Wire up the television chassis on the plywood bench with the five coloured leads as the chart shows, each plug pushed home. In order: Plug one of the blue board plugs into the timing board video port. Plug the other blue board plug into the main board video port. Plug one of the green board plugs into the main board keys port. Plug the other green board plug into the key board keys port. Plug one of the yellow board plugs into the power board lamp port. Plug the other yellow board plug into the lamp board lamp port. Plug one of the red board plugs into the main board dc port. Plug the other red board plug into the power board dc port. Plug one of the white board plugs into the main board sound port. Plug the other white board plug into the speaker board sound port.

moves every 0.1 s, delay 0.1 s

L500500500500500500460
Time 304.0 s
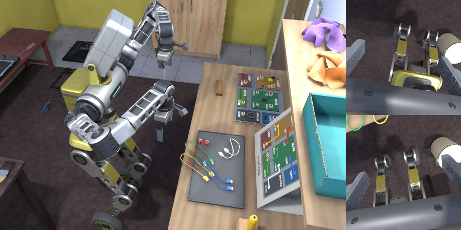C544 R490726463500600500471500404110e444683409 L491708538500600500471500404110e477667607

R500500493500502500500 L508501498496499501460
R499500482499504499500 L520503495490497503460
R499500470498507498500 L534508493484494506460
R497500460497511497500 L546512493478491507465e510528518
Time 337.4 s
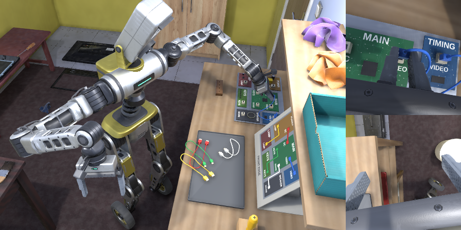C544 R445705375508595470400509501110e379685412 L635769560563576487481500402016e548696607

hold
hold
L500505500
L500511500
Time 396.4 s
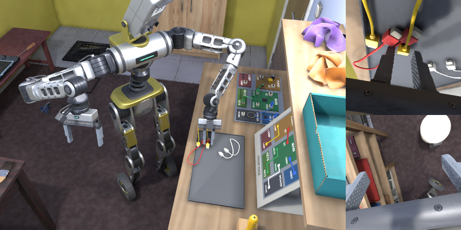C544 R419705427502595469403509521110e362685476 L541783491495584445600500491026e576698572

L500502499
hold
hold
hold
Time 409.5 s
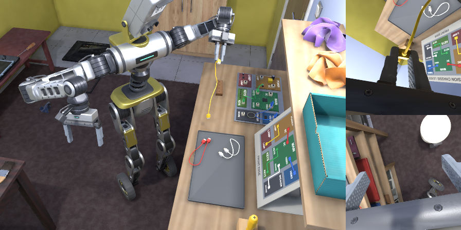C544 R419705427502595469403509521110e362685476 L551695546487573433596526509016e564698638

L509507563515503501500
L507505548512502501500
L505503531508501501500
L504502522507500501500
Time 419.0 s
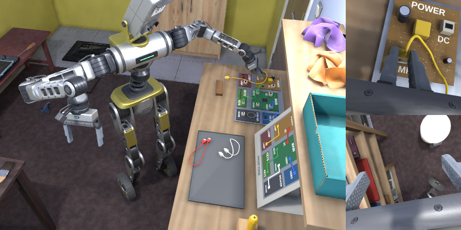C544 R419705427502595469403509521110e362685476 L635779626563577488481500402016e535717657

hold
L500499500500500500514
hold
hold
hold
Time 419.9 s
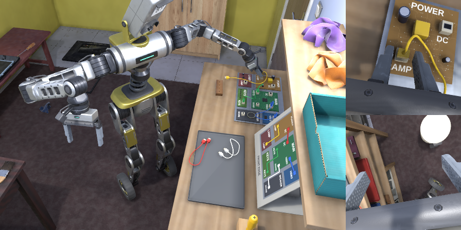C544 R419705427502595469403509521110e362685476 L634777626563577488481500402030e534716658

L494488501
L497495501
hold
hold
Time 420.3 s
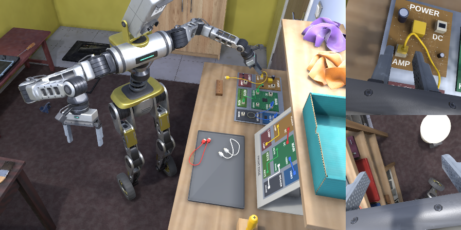C544 R419705427502595469403509521110e362685476 L631772627563577488481500402030e531715659

hold
L495491500500500502500
L490481501501500505500e496493504
L487477503502500512500e504487502
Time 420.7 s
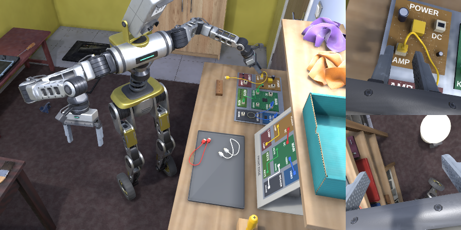C544 R419705427502595469403509521110e362685476 L630770627561578488481500402030e531714660

L486478503503500518500
L485480501504500521500
L483483500504500523500
L482487500504500524500
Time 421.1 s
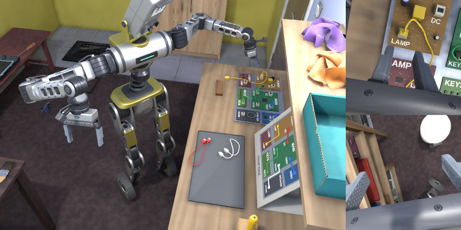C544 R419705427502595469403509521110e362685476 L623760628539592492482499402030e534707660

L481490499504500524500
L480494499504499524500
L480498500505499524500
L480501500505500523500
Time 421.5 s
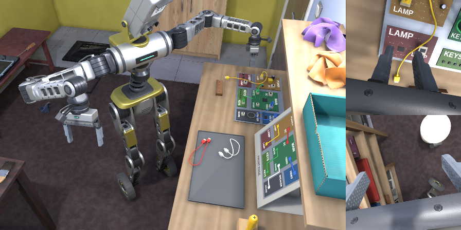C544 R419705427502595469403509521110e362685476 L615757628504600497483498402030e544701656

L480503500504500523500
L481505501504499523500
L481507501505500523500
L481509501505500523500
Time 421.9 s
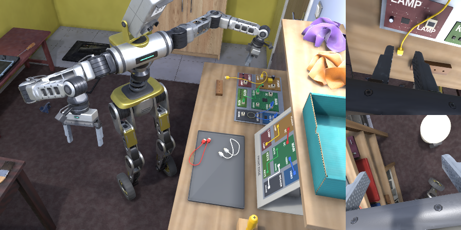C544 R419705427502595469403509521110e362685476 L606758628469595503484498401030e554698649

L481510501505500523500
L481513501505500523500
L481515501505500523500
L485518502504500520500
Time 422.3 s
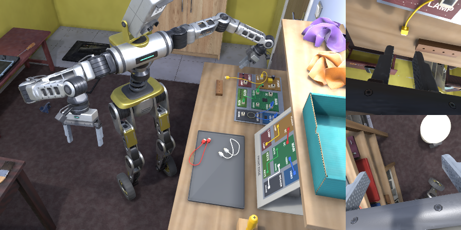C544 R419705427502595469403509521110e362685476 L598763628438578510484499401030e564696638

L489520501503500515500
L494521500502500508500
L498520500
L499512501
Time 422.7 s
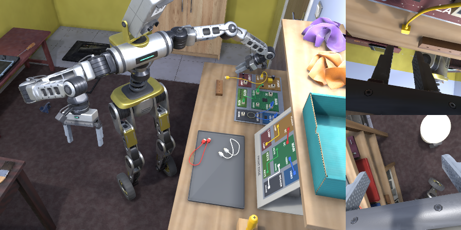C544 R419705427502595469403509521110e362685476 L594772628424564512484500401030e572701623

hold
hold
hold
hold
hold
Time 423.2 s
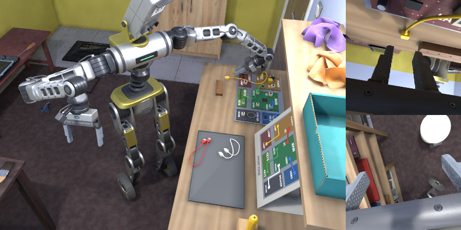C544 R419705427502595469403509521110e362685476 L593774629425565512484500401030e573702622

L493505501500499500496
L484511502500497500500
L479515503500496500500
L479516503500496500500
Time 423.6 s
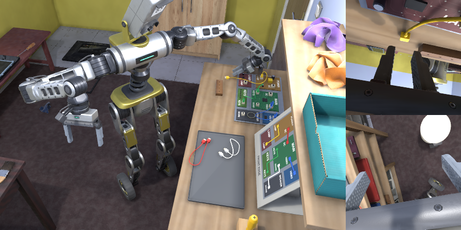C544 R419705427502595469403509521110e362685476 L589777629424565510487500401026e571701625

L484516502
L490515501500499500500
L495512501
L498508500
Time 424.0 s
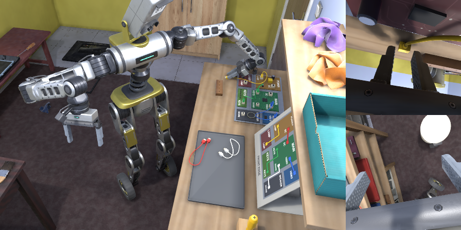C544 R419705427502595469403509521110e362685476 L583784630424564508490500400026e570701628

hold
hold
hold
L500500501500499500474
hold
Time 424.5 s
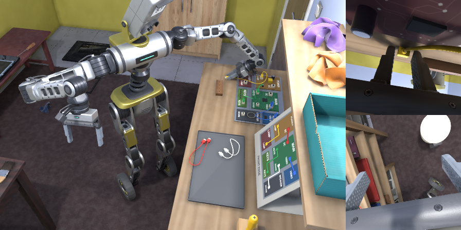C544 R419705427502595469403509521110e362685476 L582785630424564508490500401026e570702627

L500500500500500500500
hold
hold
hold
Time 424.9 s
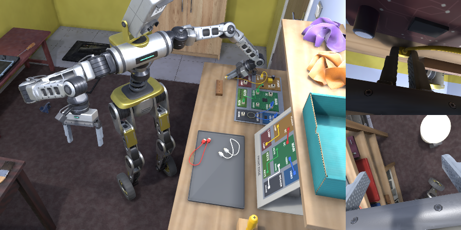C544 R419705427502595469403509521110e362685476 L582785630424564507491500400016e570702627

L500487500
L501475500500500498500
L501469499498500491500
L502468498497500484500
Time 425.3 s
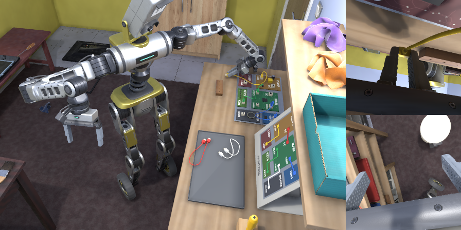C544 R419705427502595469403509521110e362685476 L583778630426567507490500400016e568699632

L504470498497501479500
L506473497498501477500
L508475496498501477500
L508476495498501477500
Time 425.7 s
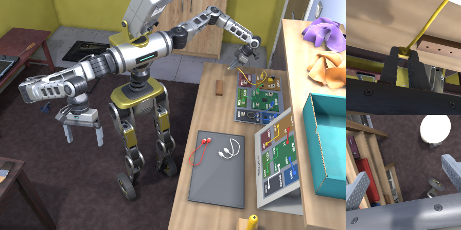C544 R419705427502595469403509521110e362685476 L585766629452587506489500401016e551692651

L509478494499501477500
L510480494499502477500
L511482491499502477500
L512485489499502477500
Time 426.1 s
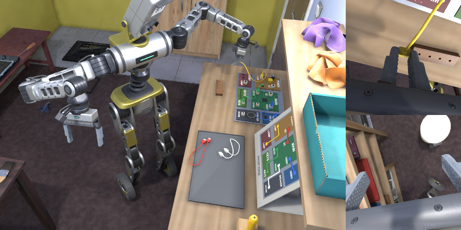C544 R419705427502595469403509521110e362685476 L589756626485599505487503401016e538690659

L513495486499503477500
L514504484499504477500
L515513484499504477500
L516518487498503477500
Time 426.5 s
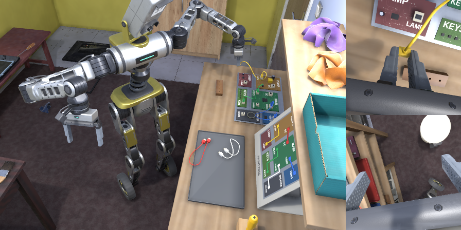C544 R419705427502595469403509521110e362685476 L595755620521598505484508402016e530689663

L516520490494503477500e486511505
Re500500500 L516520492491503479500e482518506
Re500500500 L514519495490503482500e483521505
L513518497491502485500e487522502
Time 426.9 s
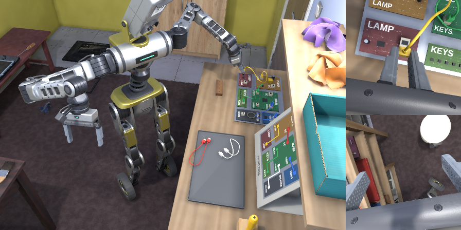C544 R419705427502595469403509521110e362685476 L602764616551586495482504402016e524694665

L512516498495501490500e495519500
L510514498498501495500e502515498
L506509499
hold
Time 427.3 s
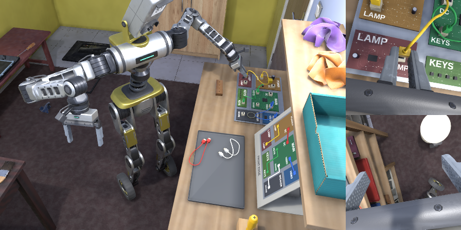C544 R419705427502595469403509521110e362684476 L607770614562578488481500402016e521702665

L500500500
hold
L500501500
L500505500
L500510500
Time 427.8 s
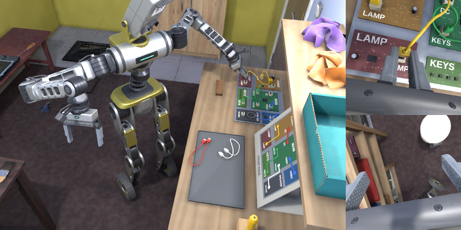C544 R419705427502595469403509521110e362684476 L607771614562578488481500402016e522703665

L500512500500499499500
L500510500
L499507500500500500500
L499504500
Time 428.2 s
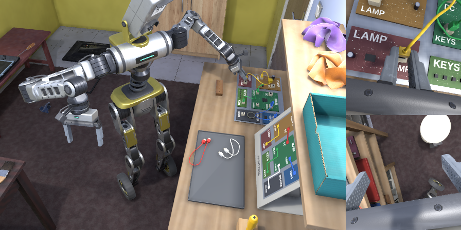C544 R419705427502595469403509521110e362684476 L607775614562577488481500402016e522706664

hold
hold
L500502500
L500505500
L500506500
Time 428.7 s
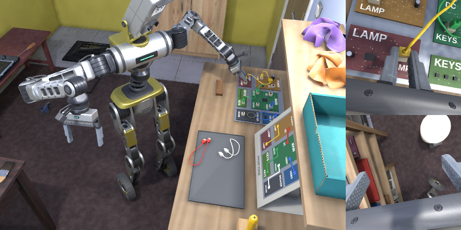C544 R419705427502595469403509521110e362684476 L607776614562577488481500402016e522706664

L500505500
L500507500
L500510500
L500513500
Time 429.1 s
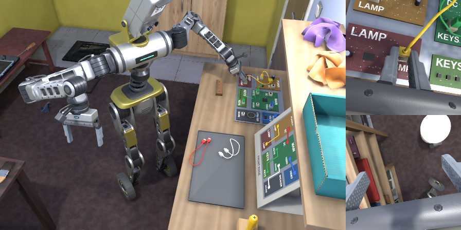C544 R419705427502595469403509521110e362684476 L607778614563577488481500402016e523707664

L500515500
hold
hold
L500507501
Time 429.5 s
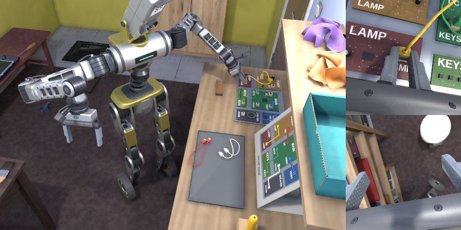C544 R419705427502595469403509521110e362684476 L607779614564576488481501402016e522709664

L500503500
L500500500
L500499500
hold
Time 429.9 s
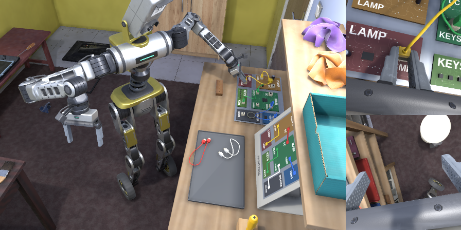C544 R419705427502595469403509521110e362685476 L607779614563577488481500402016e523708664

hold
L500498500500500500514
hold
hold
